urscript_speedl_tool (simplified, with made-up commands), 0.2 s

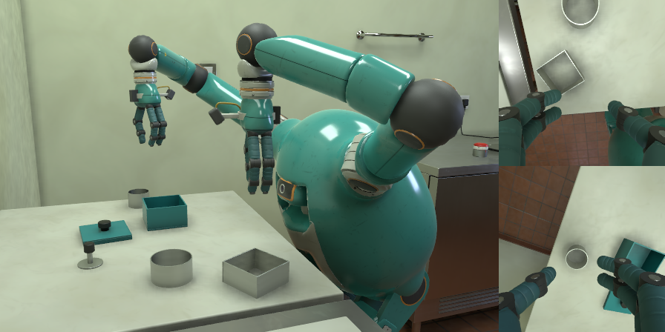R -266 194 1167, 4 100 -3, 69 -5 -73, 49, tips 0 -40 146, 12 26 147, -12 26 147. L 12 200 766, -1 100 0, -18 -1 98, 55, tips 0 40 146, 12 -32 147, -12 -32 147. Base. Camera 375, 0 22 98, 100 -1 0

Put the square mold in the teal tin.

right: speedl(in_tool([-0.054, -0.032, 0.065, -0.06, 0.05, -0.38]), a=5)
right: rq_move(191)
right: set_thumb([0.000, 0.042, 0.000])
right: set_index([0.000, 0.000, 0.000])
right: set_middle([0.000, 0.000, 0.000])
left: speedl(in_tool([0.001, -0.079, 0.094, -0.01, 0.00, 0.24]), a=5)
left: rq_move(159)
left: set_thumb([0.000, 0.008, -0.005])
left: set_index([0.000, 0.007, -0.005])
left: set_middle([0.000, 0.007, -0.005])
set_base([0.000, 0.000, 0.00])
